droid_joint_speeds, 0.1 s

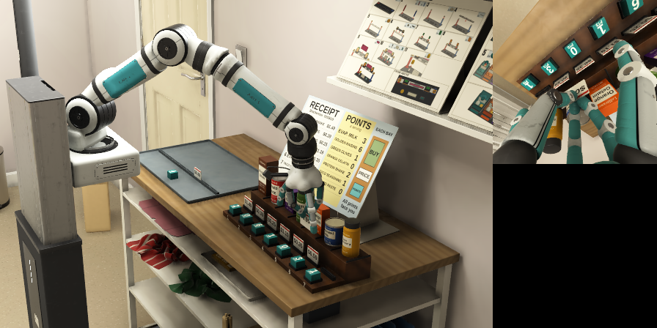R joints 51 46 78 8 54 -53, 495 -483 158, 11 4 -99, 99 -5 11, 2, tips 0 -7 146, 89 -29 145, 6 8 147, -6 7 147, -89 -29 145. Torso joints 779. Base. Camera -550 -1974 1003, 46 81 -36, 87 -50 0

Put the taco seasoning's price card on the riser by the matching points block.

[0.22, 0.66, -1.06, -0.05, 0.42, -0.12, 1.00, 0.000, 0.000, 0.000, 0.000, 0.000, 0.000, 0.000, 0.000, 0.000, 0.000, 0.000, 0.000, 0.000, 0.000, 0.000, 0.000, 0.000, 0.000, 0.00]
